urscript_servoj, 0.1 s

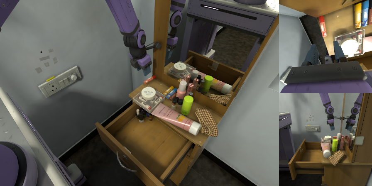R joints -21 59 -7 100 2 9 22, 862 86 801, 23 -3 -97, -12 -99 0, 44. Camera 396 -351 1316, 48 49 -73, 69 -73 -3
servoj([-0.3596, 1.0306, -0.1220, 1.7458, 0.0408, 0.1574, 0.3888])
rq_move(135)

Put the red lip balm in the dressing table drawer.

servoj([-0.3486, 1.1039, -0.1200, 1.6632, 0.0412, 0.1565, 0.3863])
